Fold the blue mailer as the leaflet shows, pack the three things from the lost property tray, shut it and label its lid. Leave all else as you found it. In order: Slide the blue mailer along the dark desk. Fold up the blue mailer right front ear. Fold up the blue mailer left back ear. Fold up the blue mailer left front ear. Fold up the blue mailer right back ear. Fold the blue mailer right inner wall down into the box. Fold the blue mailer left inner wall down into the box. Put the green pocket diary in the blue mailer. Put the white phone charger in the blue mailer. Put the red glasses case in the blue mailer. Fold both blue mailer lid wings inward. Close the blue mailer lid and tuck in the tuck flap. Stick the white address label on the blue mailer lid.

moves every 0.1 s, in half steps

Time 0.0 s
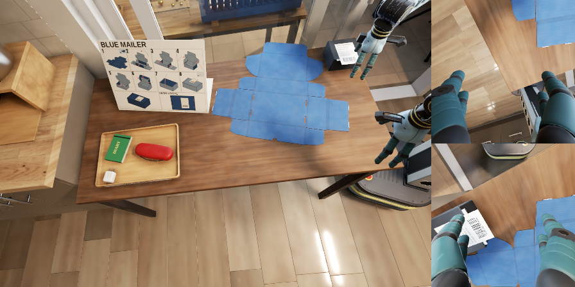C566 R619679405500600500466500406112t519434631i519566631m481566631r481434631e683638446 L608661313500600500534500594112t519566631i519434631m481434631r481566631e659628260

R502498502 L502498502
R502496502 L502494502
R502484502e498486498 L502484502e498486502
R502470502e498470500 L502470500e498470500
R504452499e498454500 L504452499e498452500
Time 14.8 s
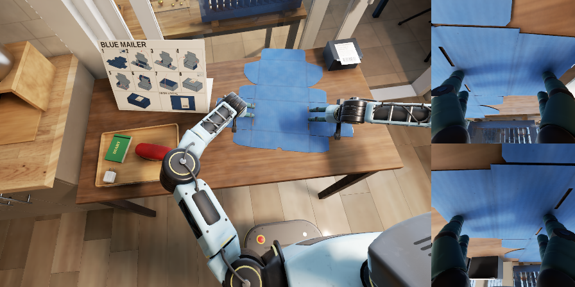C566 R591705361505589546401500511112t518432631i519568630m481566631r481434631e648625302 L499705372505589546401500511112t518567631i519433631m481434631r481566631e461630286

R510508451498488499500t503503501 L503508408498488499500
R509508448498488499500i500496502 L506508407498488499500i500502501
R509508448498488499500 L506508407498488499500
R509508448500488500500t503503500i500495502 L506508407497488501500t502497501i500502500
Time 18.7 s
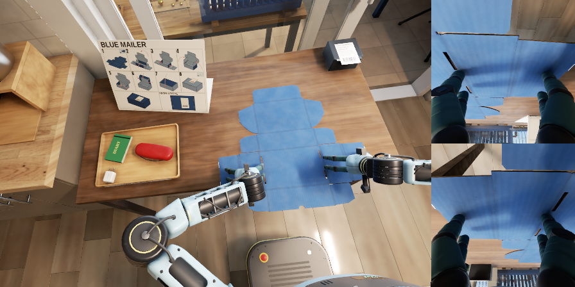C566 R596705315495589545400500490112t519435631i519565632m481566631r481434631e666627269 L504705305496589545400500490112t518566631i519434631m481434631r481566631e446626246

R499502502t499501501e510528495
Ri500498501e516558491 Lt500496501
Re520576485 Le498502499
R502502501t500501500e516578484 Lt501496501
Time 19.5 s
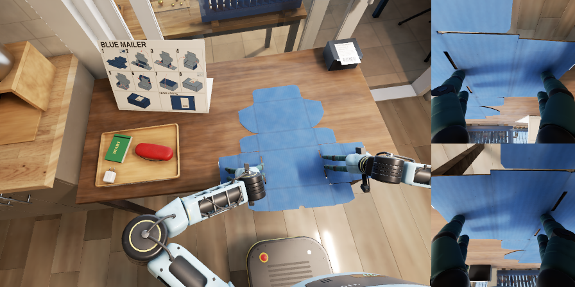C566 R596705315495590544401500490112t518435631i519564631m481566631r481434631e670647264 L505705306496589545400500490112t518565631i519435631m481434631r481566631e446626246

Re495578477 Lt501498500
Rt501500500i500501500e491578476
Rt500499500i500501500e485580474 Lt501499500i500501501
Re480584470 Lt501499501
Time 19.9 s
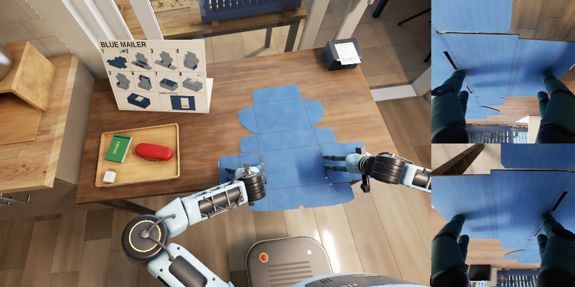C566 R596705315495590544401500490112t519434631i519565631m481566631r481434631e669659260 L505705306496589545400500491112t518565631i519435632m481434631r481566631e446626245

Ri500502500e471590467
R503500499t500502500i500499500m500498500r500502500e464592463
R508476494499500502500t500512500i500489500m500488500r500512500e477564469 L500488513500500500500t501500500
R520444485497500508500e499522478 L504468531500502500500
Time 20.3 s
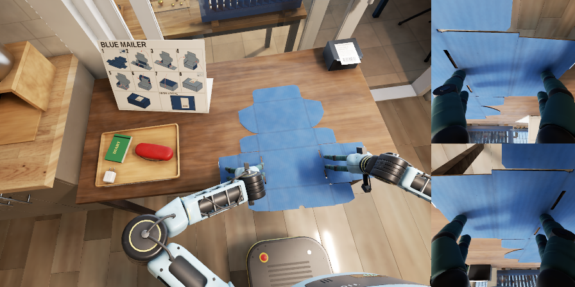C566 R596703315494590544401499490104t518440632i519560632m481560632r481440632e664673255 L505704307496589545400500491112t519565632i519435632m481434631r481566631e446626246

R534428473491496527500t500511500i500490500m500489500r500511500 L532462536498502499500
R549434460483490549500t500511499i500491499m500490499r500510499 L568472529496502501500t500501500i500499499
R554452451475486568500t500504500i500490500m500491500r500509500e601424388 L597488513492502499500t499501500
R551466449472484577500t500504500i500497500m500496500r500504500 L610496505490500499500
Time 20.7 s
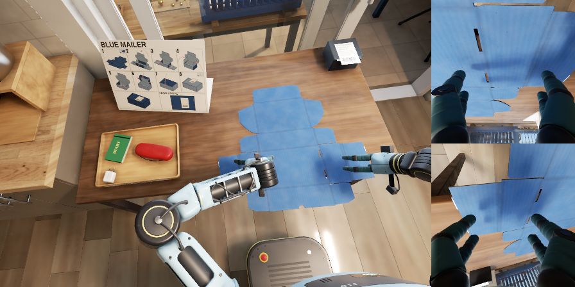C566 R604693308467588533406470486082t518451631i519549632m481548631r481452631e675667244 L516700312497591541400500492112t519566631i519435632m481434631r481566631e453623253

R539474452470484583500t500503500i500496500m500496500r500504500 L613502502490500499500e588494572
R527480452471484585500t500506500i500494500m500492500r500507500 L613512502488500498500e595500568
R517490449470484589500t500516500i500476499m500476499r500524499e472582406 L608520505488500498500
R508504437466484596500t500504500i500495500m500494500r500506500 L575526504
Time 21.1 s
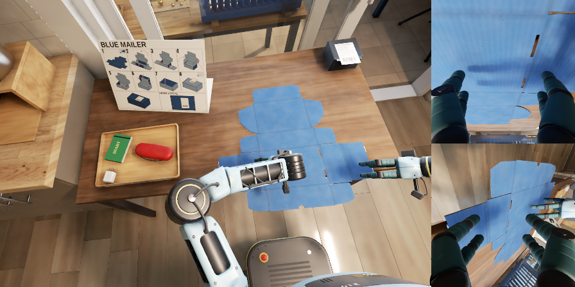C566 R607690299425565513434426488060t518461631i519537632m481536631r481464631e681666225 L535702313497594535400500491112t518566631i519434631m481434631r481566631e469623265

R498514430465482598500t500497500i500503500m500505500r500495500 L538528500
R489520431471484587500 L511528499
R486528442477488568500 L499524497
R485550463486492542500i500503499
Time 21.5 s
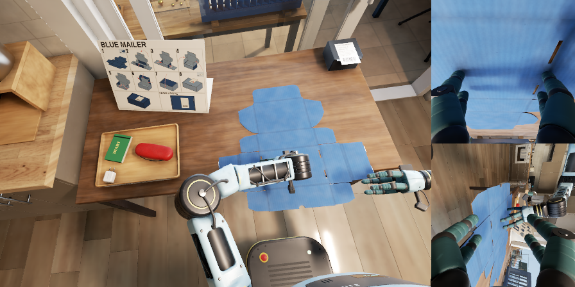C566 R606693288403524499476403498073t518455631i519544632m481544632r481455632e670681214 L538705313497594534400500491112t518566631i519434631m481434631r481566631e473625268

R485568482i500502499
R473560493
R460538495 Lt501499500
R451512494
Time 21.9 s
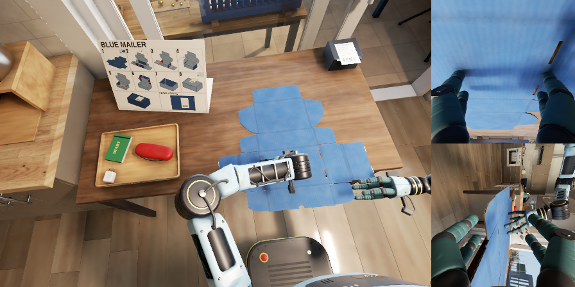C566 R601702286402518497482402500075t518455631i519546631m481545631r481455632e665686213 L538705313497594534400500491112t518567631i519434631m481434631r481566631e473625268

R449490496501498496500 Lt502499500
R459458497501494492500e515490520
R466432499500488487500
R468422500501484485500
